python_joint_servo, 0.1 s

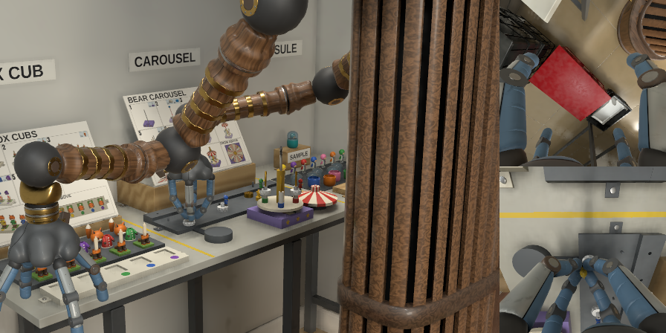R joints 19 57 -93 80 57 -82 106, 658 29 851, 0 -1 -100, 75 -66 1, 12, tips 0 -15 179, 13 0 179, -1 17 179, -15 0 179. L joints -3 42 101 117 -42 -102 -23, 249 654 900, 0 0 -100, 0 -100 0, 195, tips 0 110 179, 110 0 179, 0 -110 179, -110 0 179. Torso joints 485. Base. Camera -886 1140 1487, 73 -63 -25, -65 -76 0
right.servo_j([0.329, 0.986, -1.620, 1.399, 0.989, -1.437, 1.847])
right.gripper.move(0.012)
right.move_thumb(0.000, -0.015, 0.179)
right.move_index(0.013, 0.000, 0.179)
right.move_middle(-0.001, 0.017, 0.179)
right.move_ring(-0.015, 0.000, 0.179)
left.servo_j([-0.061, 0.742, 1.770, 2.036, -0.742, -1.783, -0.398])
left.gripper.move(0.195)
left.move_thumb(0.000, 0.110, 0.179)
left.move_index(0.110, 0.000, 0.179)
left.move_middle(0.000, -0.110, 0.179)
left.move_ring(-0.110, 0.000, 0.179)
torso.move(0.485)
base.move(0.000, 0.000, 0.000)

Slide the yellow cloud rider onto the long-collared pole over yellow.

right.gripper.move(0.000)
right.move_thumb(0.000, -0.008, 0.175)
right.move_index(0.000, -0.001, 0.173)
right.move_middle(0.000, 0.005, 0.173)
right.move_ring(-0.005, 0.000, 0.174)
